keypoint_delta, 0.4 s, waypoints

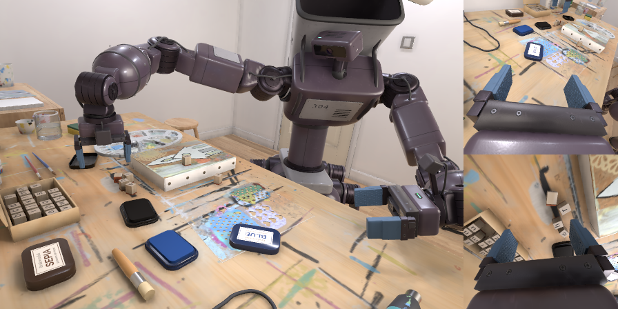R -298 294 677, -4 99 11, 90 -2 44, 94. L 273 287 476, -96 23 17, 17 -2 99, 94. Camera 382, 2 37 93, 100 -6 0

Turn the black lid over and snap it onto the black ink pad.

R389509609489496538504500499 L500500500
